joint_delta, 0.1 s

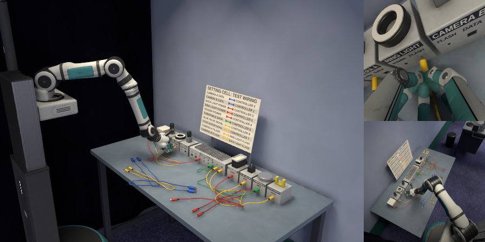R joints 33 74 88 122 38 20, 676 -240 862, 74 14 -66, -65 -12 -75, 3, tips 0 -9 145, 9 -3 146, 8 9 146, -5 6 145, -11 -4 147. Torso joints 878. Base. Camera -486 -1811 1748, 59 73 -34, 78 -63 0

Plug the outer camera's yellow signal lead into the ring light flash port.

R515531491536586451498t500502499i495501498m495495497r502497498l506502497
